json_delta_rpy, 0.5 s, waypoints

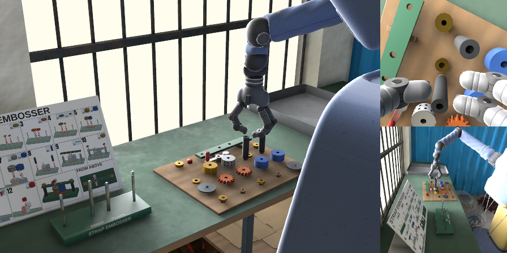R 686 -362 916, 0 2 -100, -95 -32 -1, 27, tips 0 -25 158, 15 27 160, -15 22 160. Camera -291 751 1581, 70 -60 -40, -65 -76 0

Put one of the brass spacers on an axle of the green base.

{"arm": {"position": {"x": 4.0, "y": 1.5, "z": -57.7}, "rotation": {"roll": -0.9, "pitch": 0.4, "yaw": 6.2}, "grip": 0.17, "thumb": {"thumb_x": 0.0, "thumb_y": 0.5, "thumb_z": -0.4}, "index": {"index_x": 0.0, "index_y": -3.3, "index_z": 0.4}, "middle": {"middle_x": 0.0, "middle_y": 0.6, "middle_z": 0.0}}}
